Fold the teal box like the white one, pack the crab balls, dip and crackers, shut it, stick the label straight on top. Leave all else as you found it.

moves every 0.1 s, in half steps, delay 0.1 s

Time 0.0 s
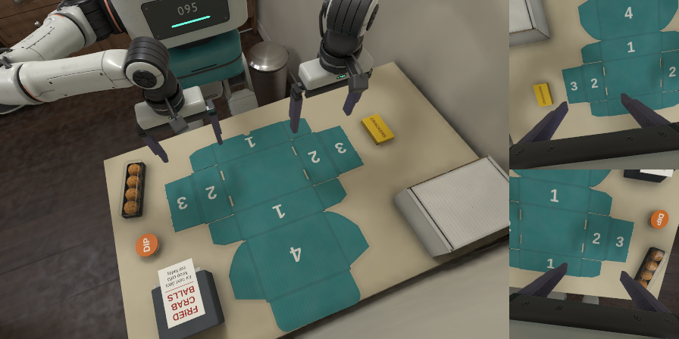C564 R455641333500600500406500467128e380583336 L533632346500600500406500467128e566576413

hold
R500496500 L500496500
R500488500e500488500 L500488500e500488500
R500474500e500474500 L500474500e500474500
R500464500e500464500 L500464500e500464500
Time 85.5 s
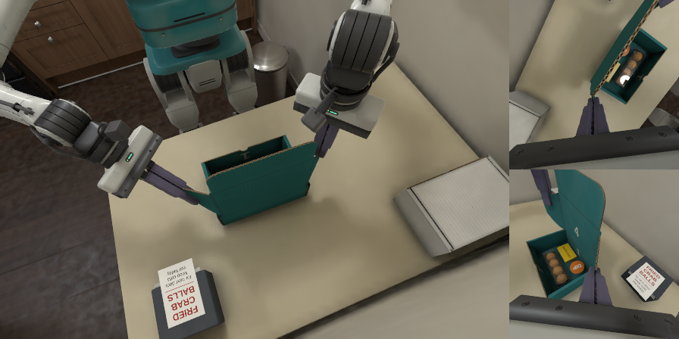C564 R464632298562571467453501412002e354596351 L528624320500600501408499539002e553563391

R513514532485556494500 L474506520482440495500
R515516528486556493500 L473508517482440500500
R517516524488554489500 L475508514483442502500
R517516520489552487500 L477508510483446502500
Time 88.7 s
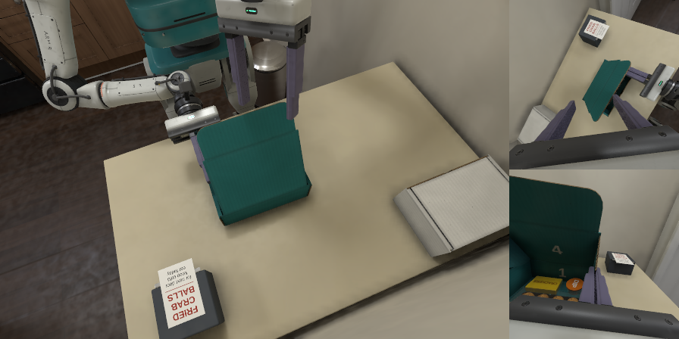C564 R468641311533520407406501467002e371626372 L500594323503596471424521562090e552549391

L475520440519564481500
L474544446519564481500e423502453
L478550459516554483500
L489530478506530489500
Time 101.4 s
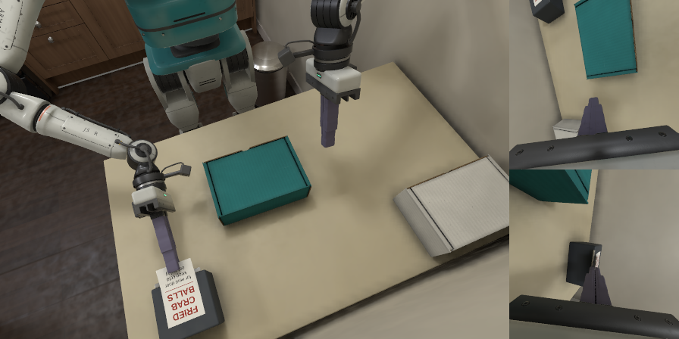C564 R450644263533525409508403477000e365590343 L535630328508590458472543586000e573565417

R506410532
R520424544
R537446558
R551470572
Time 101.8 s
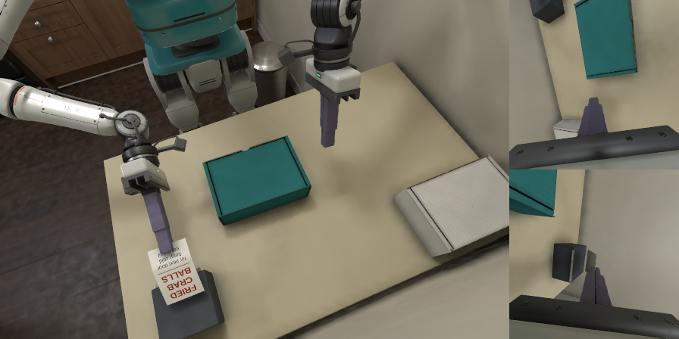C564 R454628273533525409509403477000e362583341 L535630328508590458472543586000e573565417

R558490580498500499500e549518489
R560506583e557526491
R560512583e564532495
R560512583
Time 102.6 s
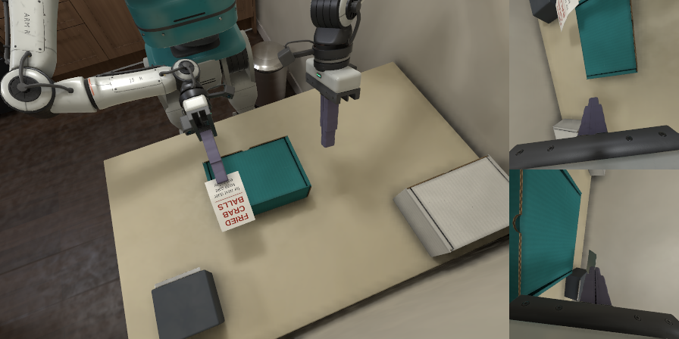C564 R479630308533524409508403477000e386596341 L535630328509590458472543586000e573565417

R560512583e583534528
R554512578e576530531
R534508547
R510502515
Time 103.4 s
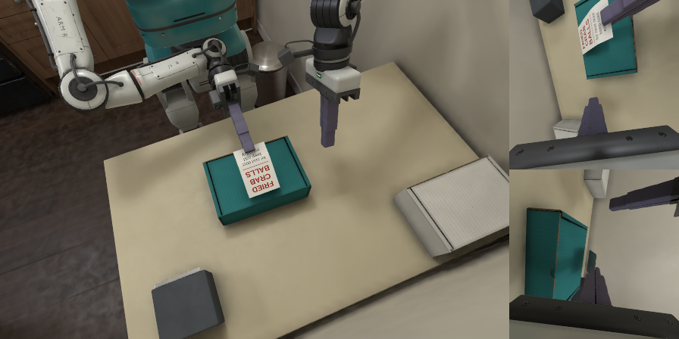C564 R491632325533524409508403477000e406604348 L535630328508590458472543586000e573565417

R497530501 L419506456500498500500
R495540506 L400508445
R494544512 L400508445500498500500e431504412
R495542518 L405516448500498500500e430502423
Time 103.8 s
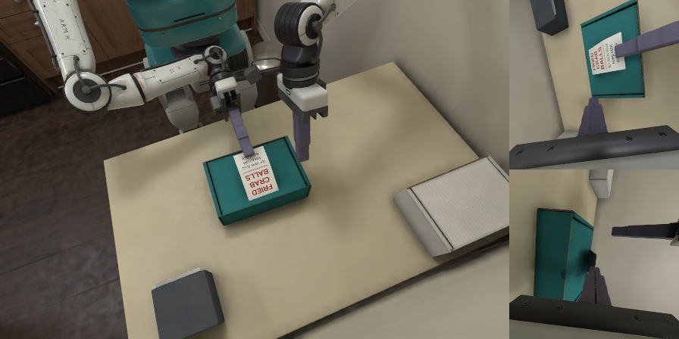C564 R490639326533524409508403477000e406606349 L518632318509591459471542586000e565566404

R496534516 L411526454
R497520510 L425550463499498502500
R499506502 L443566475
L468554488
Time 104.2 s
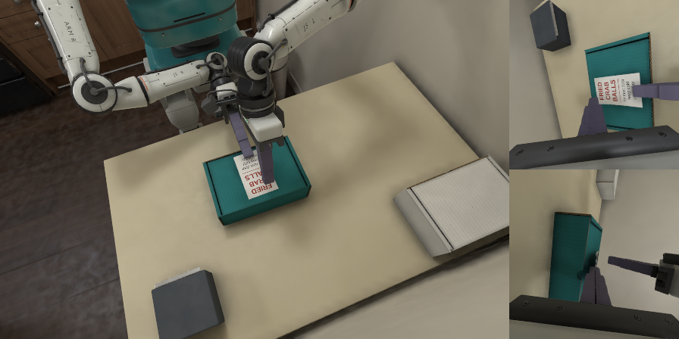C564 R490645329533524409508403477000e406610352 L498642309509591459469542585000e547571387

L488534496498500499500
L498522499
R500500500500500500510 L502520501
R500498500 L502512501
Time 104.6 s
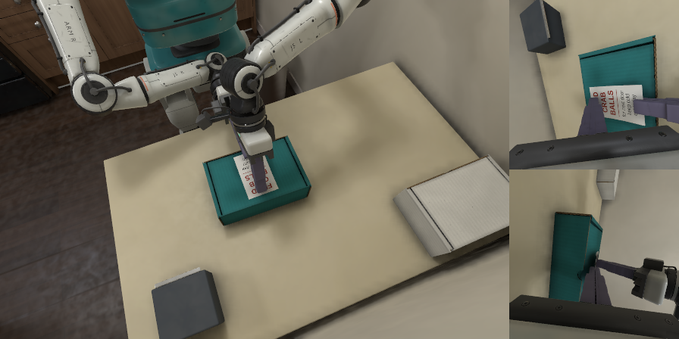C564 R490645329533524409508403477000e406610352 L497648308510590458469543585000e545575387

R500496500
R500496500
R495498504
R478494525
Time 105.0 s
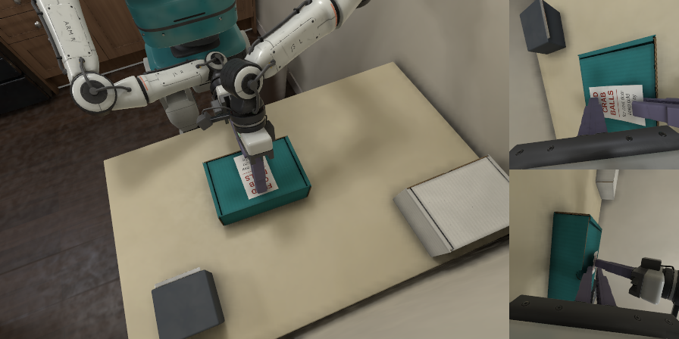C564 R489644329533524409508403477010e405610352 L497648308510590458469543585000e545575387

R456488540 L502506501
R437476521e457488482 L502494505
R423464482500500500540e436468467 L497482514
R416458463500500500540e417460464 L490484528
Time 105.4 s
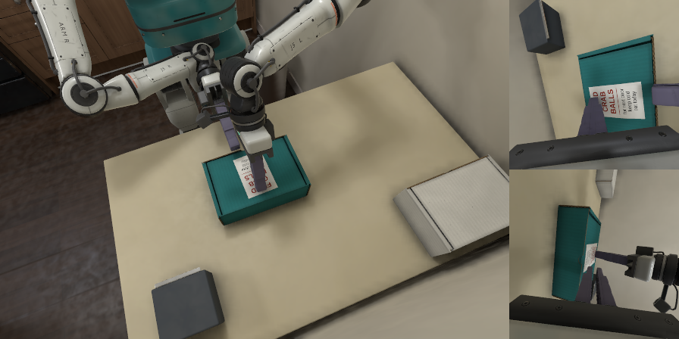C564 R479640333534524409508403477010e400609351 L497647309510590458469542585000e545574387

R412458461500500500540e409456471 L486494540
R413460459497502501540e407454479 L490512533
R421464461497502501540e413454486 L494526520
R451478477500502500540 L498522508
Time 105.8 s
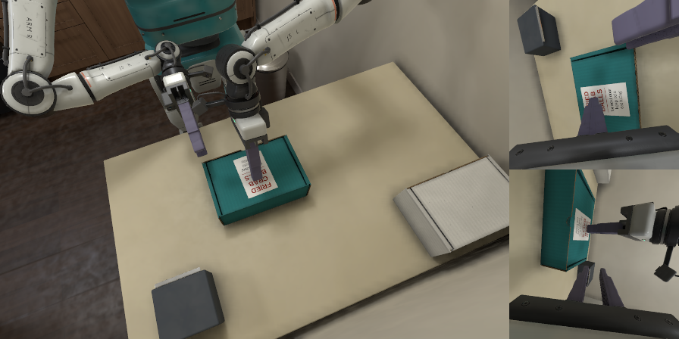C564 R458631324533524409508403477048e376597343 L494648316510590458469543585000e547575388

R484494492500500500532 L498506504
L495492509
L492482519
L489482530
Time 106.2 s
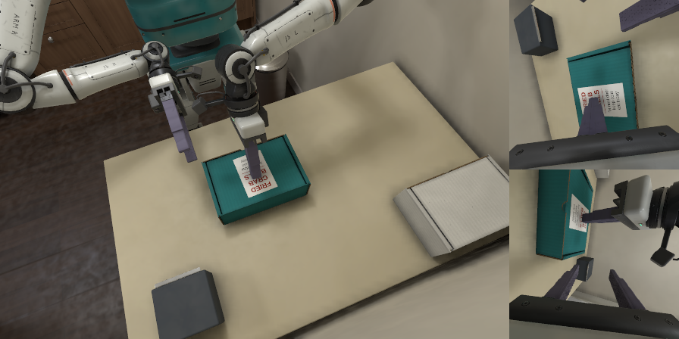C564 R456630322534524409508403477080e373596343 L493646318510590458469543585000e548574389

L485494542
L489514535
R500500500 L494528520
L496520507e498504499
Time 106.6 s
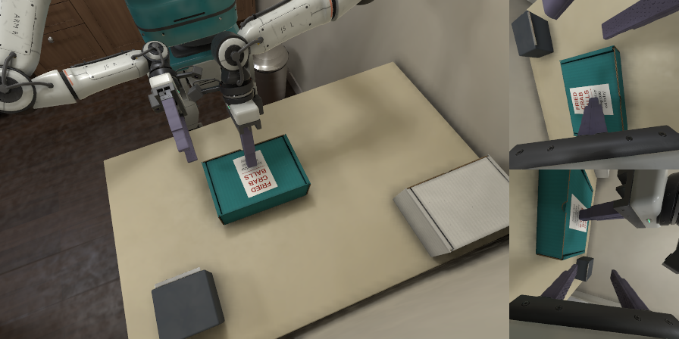C564 R456630323533524409508403477080e373596343 L491648325510590458469543585000e549576390

L498502504
L503470504
L516436504502500501540
L544434503500500500540
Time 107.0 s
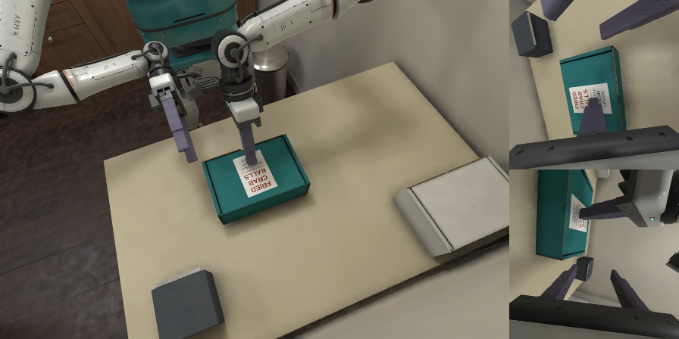C564 R456630323533524409508403477080e373596343 L492641326510590458469543585000e551572390

L571456508500500500540
L588472508500500500540
L596478510500500500540e560476563
L598480511500500500540
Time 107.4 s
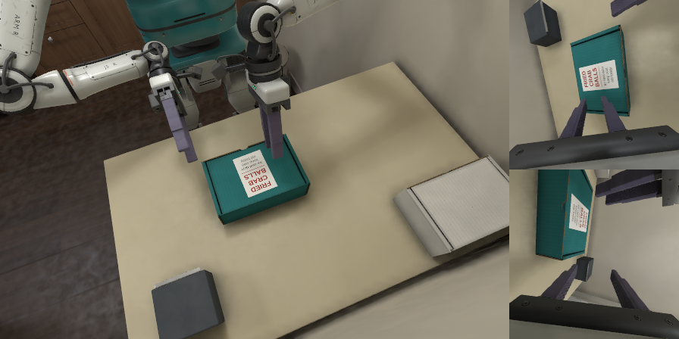C564 R456630323533524409508403477080e373596343 L508634327510590458469543585047e560568398

L598482511500500500540
L598482511502500501524
L592482510
L556488505
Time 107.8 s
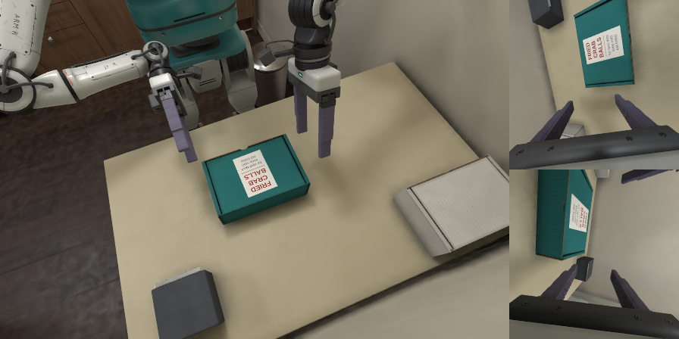C564 R456630323533524409508403477080e373596343 L532630330509591459469542585099e573564416

hold
hold
hold
hold
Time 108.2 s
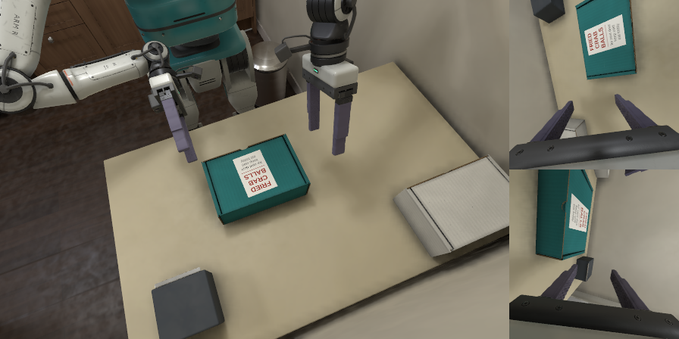C564 R456630323533524409508403477080e373596343 L534629330509591459469542585099e573564418

hold
L500500500
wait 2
R475482487
R449464476
R438456472
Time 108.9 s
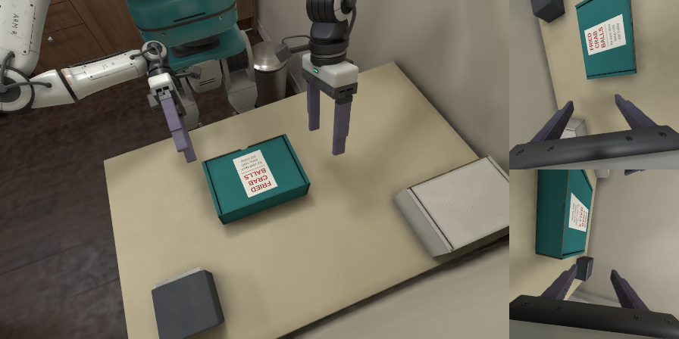C564 R453627321533524409509403477080e366592343 L534629330509591459469542585099e573564418

R444460473e432448509
R468474483
hold
R498500499
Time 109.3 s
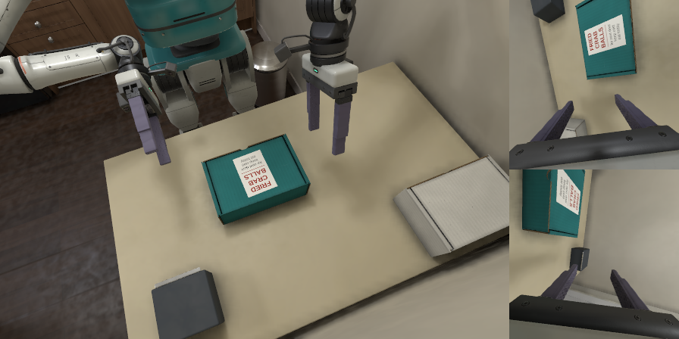C564 R443620317534524409509403477080e356584344 L534629330509591459469542585099e573564418

hold
hold
hold
hold
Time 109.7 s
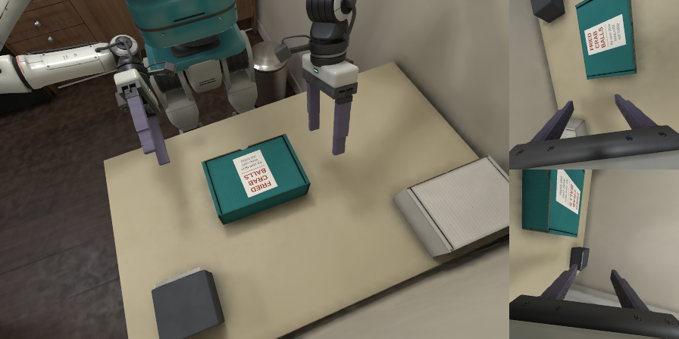C564 R443620316533524409508403477080e356584345 L534629330509591459469542585099e573564418

hold
hold
hold
hold
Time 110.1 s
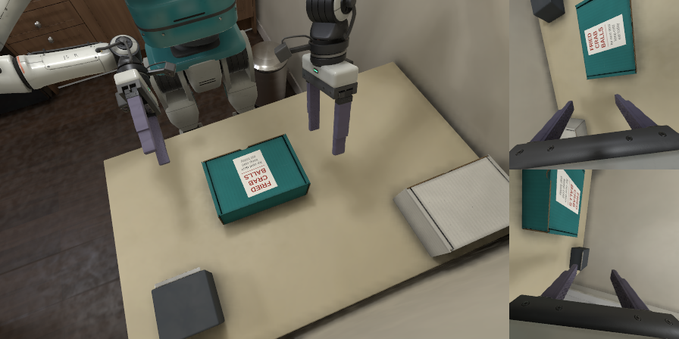C564 R443620316533524409508403477080e356584345 L534629330509591459469542585099e573564418

hold
hold
hold
hold
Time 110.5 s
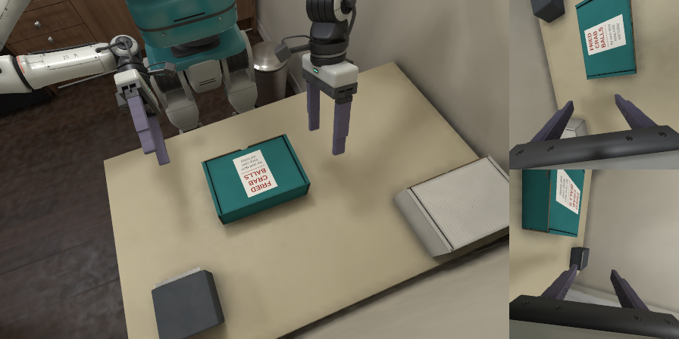C564 R443620316533524409508403477080e356584345 L534629330509591459469542585099e573564418

done
